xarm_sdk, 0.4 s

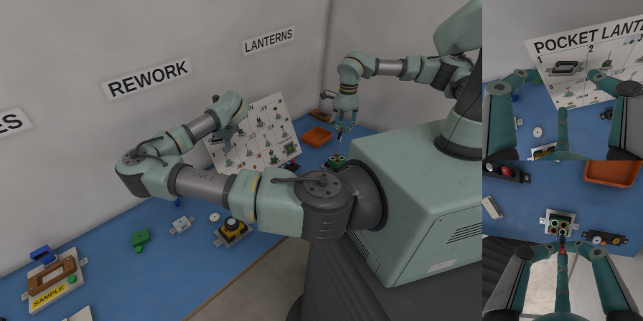R 518 -139 186, 0 0 -100, 8 -100 0, 9, tips 0 -13 146, 11 6 146, -11 6 146. L 551 328 245, 65 14 -74, 52 -80 30, 87, tips 0 52 147, 45 -25 147, -45 -26 147. Base. Camera -198 376 717, 77 -12 -63, -23 -97 -10
right.set_servo_cartesian([517.8, -139.3, 186.1, -179.9, 0.1, 4.9])
right.set_gripper_position(53)
right.move_thumb(0.0, -12.5, 145.9)
right.move_index(10.7, 6.1, 146.0)
right.move_middle(-10.8, 5.9, 146.0)
left.set_servo_cartesian([551.2, 328.3, 244.8, 158.1, -36.7, 46.4])
left.set_gripper_position(520)
left.move_thumb(0.0, 51.7, 146.7)
left.move_index(44.6, -25.5, 146.5)
left.move_middle(-44.6, -25.7, 146.6)
base.move(0.0, 0.0, 0.0)

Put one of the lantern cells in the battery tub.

right.set_servo_cartesian([517.6, -141.9, 111.2, -180.1, 0.0, 4.8])
right.set_gripper_position(0)
right.move_thumb(0.0, -2.4, 140.6)
right.move_index(-1.3, -1.9, 139.0)
right.move_middle(1.2, -1.0, 139.0)
left.set_servo_cartesian([551.4, 328.8, 244.6, 158.1, -36.7, 46.4])
left.set_gripper_position(524)
left.move_thumb(0.0, 51.8, 146.7)
left.move_index(45.0, -25.6, 146.5)
left.move_middle(-45.2, -25.5, 146.5)
